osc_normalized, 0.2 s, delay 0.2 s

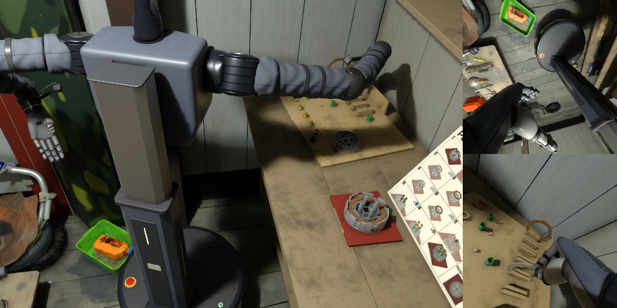R 624 -566 920, 10 -7 -99, 92 38 6, 0, tips 15 39 125, 17 51 125, 7 44 73, -10 40 65, -21 39 58. L 11 376 912, -63 -77 -9, -1 -11 99, 96, tips 15 12 123, 21 -106 124, 4 -106 125, -13 -107 122, -28 -104 102. Base. Camera -802 -437 1798, 70 19 -69, 25 -97 -1

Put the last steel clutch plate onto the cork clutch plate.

[-0.009, 0.011, 0.132, 0.000, 0.000, 0.000, 1.00, 0.000, 0.000, 0.000, 0.000, 0.000, 0.000, 0.000, 0.000, -0.008, 0.000, 0.000, -0.008, -0.004, 0.000, -0.011, 0.000, 0.000, 0.000, 0.000, 0.000, 0.000, -1.00, 0.000, 0.000, 0.000, 0.000, 0.000, 0.000, 0.000, 0.000, 0.000, 0.000, 0.000, 0.000, 0.000, 0.000, 0.000, 0.000, 0.000, 0.000]
